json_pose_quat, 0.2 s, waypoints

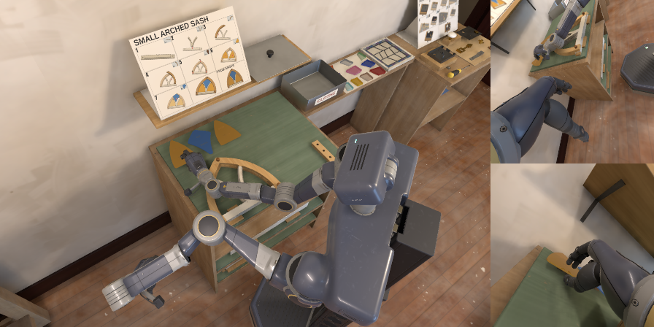R 750 -178 44, 64 -35 -68, 60 -33 73, 21, tips 15 29 124, 24 65 125, 6 65 125, -10 40 66, -22 39 60. L 520 342 140, -1 0 -100, -9 100 0, 96, tips 15 12 123, 21 -106 124, 4 -106 125, -13 -107 122, -28 -104 102. Base. Camera 145 538 1314, 23 -53 -81, -89 -45 4
{"right": {"position": [0.750, -0.178, 0.044], "rotation": [0.342, 0.791, 0.465, 0.205], "gripper": 0.021, "thumb": [0.015, 0.029, 0.124], "index": [0.024, 0.065, 0.125], "middle": [0.006, 0.065, 0.125], "ring": [-0.010, 0.040, 0.066], "little": [-0.022, 0.039, 0.060]}, "left": {"position": [0.520, 0.342, 0.140], "rotation": [0.003, 0.044, -0.999, -0.002], "gripper": 0.096, "thumb": [0.015, 0.012, 0.123], "index": [0.021, -0.106, 0.124], "middle": [0.004, -0.106, 0.125], "ring": [-0.013, -0.107, 0.122], "little": [-0.028, -0.104, 0.102]}, "base": [0.000, 0.000, 0.000]}

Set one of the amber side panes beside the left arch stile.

{"right": {"position": [0.754, -0.181, 0.043], "gripper": 0.022, "thumb": [0.015, 0.028, 0.124], "ring": [-0.010, 0.040, 0.067]}, "left": {"position": [0.521, 0.342, 0.139], "rotation": [0.003, 0.045, -0.999, -0.003]}}
